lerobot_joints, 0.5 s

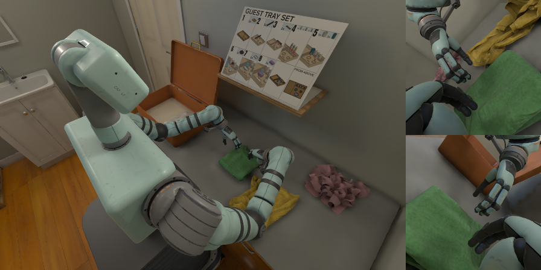R joints 30 14 -11 79 86 -96 -31, 489 -105 69, 2 10 -99, 22 97 11, 49, tips 13 9 105, 18 70 105, 3 70 105. L joints 33 12 -19 78 82 -89 -28, 486 46 71, 3 -10 -99, -21 97 -11, 57, tips 13 -4 105, 18 -74 105, 4 -74 105. Torso joints 329. Base. Camera -16 -378 836, 42 55 -72, 75 -66 -7
{"right_j1.pos": 30.1, "right_j2.pos": 14.2, "right_j3.pos": -10.6, "right_j4.pos": 79.0, "right_j5.pos": 85.9, "right_j6.pos": -96.0, "right_j7.pos": -30.8, "right_grip.pos": 60, "right_thumb_x.pos": 12.9, "right_thumb_y.pos": 8.7, "right_thumb_z.pos": 104.6, "right_index_x.pos": 17.8, "right_index_y.pos": 70.0, "right_index_z.pos": 105.3, "right_middle_x.pos": 3.1, "right_middle_y.pos": 70.2, "right_middle_z.pos": 105.0, "left_j1.pos": 33.1, "left_j2.pos": 12.4, "left_j3.pos": -19.1, "left_j4.pos": 78.2, "left_j5.pos": 82.1, "left_j6.pos": -88.6, "left_j7.pos": -27.5, "left_grip.pos": 71, "left_thumb_x.pos": 12.8, "left_thumb_y.pos": -4.3, "left_thumb_z.pos": 104.6, "left_index_x.pos": 17.7, "left_index_y.pos": -74.1, "left_index_z.pos": 105.4, "left_middle_x.pos": 3.9, "left_middle_y.pos": -74.1, "left_middle_z.pos": 105.2, "t1.pos": 329.0, "forward.pos": 0.0, "left.pos": 0.0, "turn_left.pos": 0.0}

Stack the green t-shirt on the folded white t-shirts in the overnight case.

{"right_j1.pos": 30.3, "right_j2.pos": 13.7, "right_j3.pos": -10.9, "right_j4.pos": 78.3, "right_j5.pos": 85.4, "right_j6.pos": -95.5, "right_j7.pos": -31.7, "right_grip.pos": 61, "right_thumb_x.pos": 12.7, "right_thumb_y.pos": 8.3, "right_thumb_z.pos": 104.5, "right_index_x.pos": 17.8, "right_index_y.pos": 70.4, "right_index_z.pos": 105.3, "right_middle_x.pos": 3.2, "right_middle_y.pos": 70.2, "right_middle_z.pos": 105.0, "left_j1.pos": 33.8, "left_j2.pos": 11.8, "left_j3.pos": -20.0, "left_j4.pos": 75.9, "left_j5.pos": 81.4, "left_j6.pos": -86.6, "left_j7.pos": -28.8, "left_grip.pos": 57, "left_thumb_x.pos": 12.9, "left_thumb_y.pos": -8.8, "left_thumb_z.pos": 104.6, "left_index_x.pos": 17.7, "left_index_y.pos": -69.3, "left_index_z.pos": 105.3, "left_middle_x.pos": 3.9, "left_middle_y.pos": -70.4, "left_middle_z.pos": 105.2, "t1.pos": 328.4, "forward.pos": 0.1, "left.pos": 0.1, "turn_left.pos": 0.0}
